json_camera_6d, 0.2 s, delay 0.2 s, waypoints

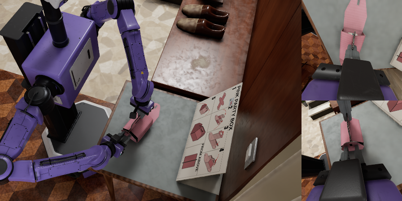R -113 159 1328, 45 -28 85, 82 51 -26, 20. L -41 63 1361, -5 52 85, 82 51 -27, 3. Base. Camera 2052, 5 -52 -85
{"right": {"position": [-0.113, 0.159, 1.328], "rotation": [0.354, -0.814, -0.460, 0.822, 0.506, -0.263], "gripper": 0.020}, "left": {"position": [-0.041, 0.063, 1.361], "rotation": [0.574, -0.684, 0.451, 0.818, 0.510, -0.268], "gripper": 0.003}, "base": [0.000, 0.000, 0.000]}

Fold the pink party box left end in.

{"right": {"position": [-0.108, 0.153, 1.332], "rotation": [0.348, -0.819, -0.457, 0.831, 0.495, -0.254], "gripper": 0.021}, "left": {"position": [-0.042, 0.063, 1.363], "rotation": [0.574, -0.684, 0.451, 0.817, 0.512, -0.265], "gripper": 0.000}, "base": [0.000, 0.000, -0.001]}
